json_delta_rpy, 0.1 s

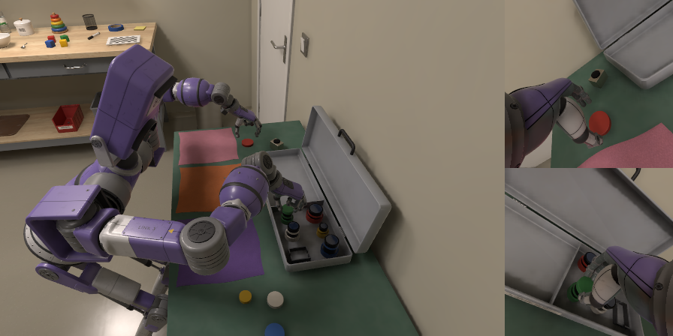R 590 61 871, 0 0 -100, 99 17 0, 31, tips 16 23 124, 24 69 125, 6 68 125, -10 43 55. L 412 505 851, -1 -1 -100, -97 -25 1, 68, tips 15 -5 125, 23 -88 125, 7 -88 125, -10 -40 66. Base. Camera 535 -638 1613, -7 77 -64, 100 9 0

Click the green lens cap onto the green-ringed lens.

{"right": {"position": {"x": 0.0, "y": 0.1, "z": -0.5}, "grip": 0.17}}
